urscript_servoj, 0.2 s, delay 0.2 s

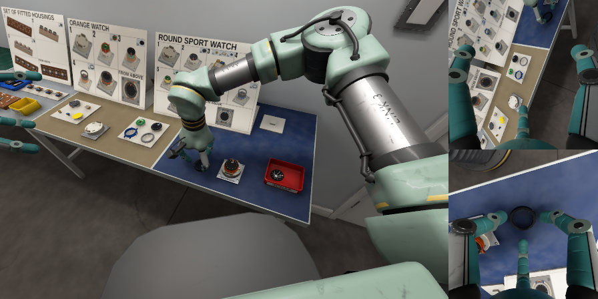R joints 105 8 -115 96 -98 79 -137, 465 8 34, -1 0 -100, 96 27 -1, 55, tips 0 -36 146, 31 18 146, -31 18 146. L joints 131 3 116 103 24 137 51, 459 337 255, 35 -72 -59, -94 -28 -21, 142, tips 0 82 147, 71 -41 147, -71 -41 147. Torso joints 286. Base. Camera 103 -11 498, 64 -10 -76, -16 -99 0
servoj([1.8404, 0.1479, -2.0050, 1.6836, -1.7188, 1.3781, -2.3825]) # right
rq_move(156) # right
set_thumb([0.000, -0.036, 0.146]) # right
set_index([0.031, 0.018, 0.146]) # right
set_middle([-0.031, 0.018, 0.146]) # right
servoj([2.2853, 0.0437, 2.0292, 1.7998, 0.4256, 2.3953, 0.8895]) # left
rq_move(0) # left
set_thumb([0.000, 0.082, 0.147]) # left
set_index([0.071, -0.041, 0.147]) # left
set_middle([-0.071, -0.041, 0.147]) # left
set_torso([0.286])
set_base([0.000, 0.000, 0.0000])

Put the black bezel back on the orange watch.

servoj([1.8087, 0.1425, -2.0206, 1.6796, -1.7438, 1.3532, -2.3624]) # right
rq_move(155) # right
set_thumb([0.000, -0.035, 0.146]) # right
set_base([0.000, 0.000, 0.0005])
